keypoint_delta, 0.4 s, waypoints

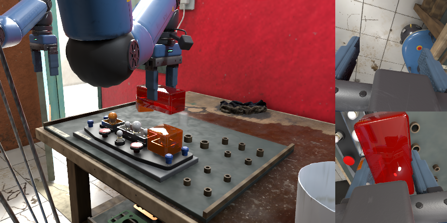R -10 172 702, 0 100 0, 68 0 73, 57. L -428 175 1003, 0 100 0, 79 0 -61, 94. Base. Camera 320, 1 30 95, 100 -3 0

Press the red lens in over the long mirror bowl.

R445511473504500507491500493 L500500500 B500500500
